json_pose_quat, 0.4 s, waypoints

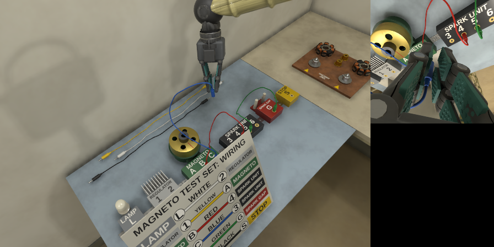R 750 -361 1025, -29 23 -93, -82 -56 12, 11. Camera 371 102 1626, 45 -38 -81, -71 -70 -7
{"arm": {"position": [0.750, -0.361, 1.025], "rotation": [0.033, -0.864, 0.466, 0.186], "gripper": 0.011}}

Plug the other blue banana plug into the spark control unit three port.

{"arm": {"position": [0.671, -0.356, 0.945], "rotation": [0.028, -0.963, 0.187, 0.193], "gripper": 0.005}}
